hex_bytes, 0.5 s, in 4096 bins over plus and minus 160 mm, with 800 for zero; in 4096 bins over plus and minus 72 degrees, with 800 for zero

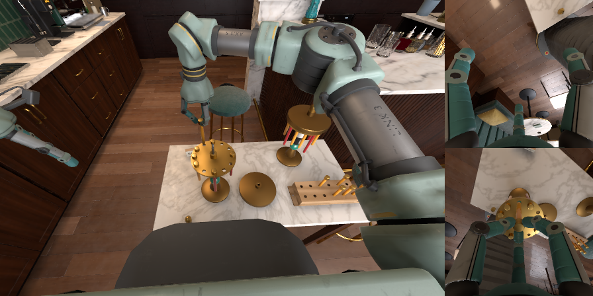R -72 363 429, 0 100 0, 100 0 4, 14, tips 0 -15 146, 13 7 146, -13 7 146. L -415 299 207, 0 100 0, 100 0 6, 142, tips 0 82 147, 71 -41 147, -71 -41 147. Base. Camera 759, 0 76 64, 100 0 0

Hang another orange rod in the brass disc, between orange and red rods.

80880287E800800800FFE800800800800800800800800800800800800800800800000800800800800800800800800800800800800
